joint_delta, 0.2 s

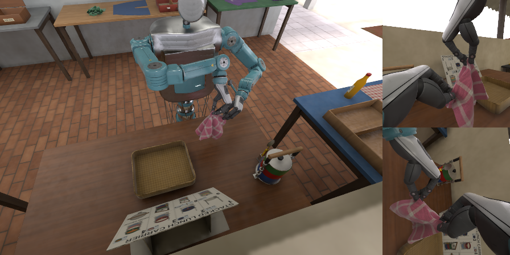R joints 102 -2 -90 99 60 -101 56, 440 44 1061, 11 -49 -87, 86 48 -17, 0, tips 16 34 124, 21 48 125, 3 45 125. L joints 10 51 -26 132 39 -33 54, 423 114 983, 16 -73 -67, -94 10 -33, 0, tips 21 -40 123, 21 -52 126, 5 -40 122. Torso joints 325. Base. Camera 958 -230 1664, -59 17 -79, 27 96 1

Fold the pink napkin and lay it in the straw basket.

R501500500500501500499500t501526489i498483492m502493495 L500500500500500501499531t494526503i500475502m499465506 B500500500
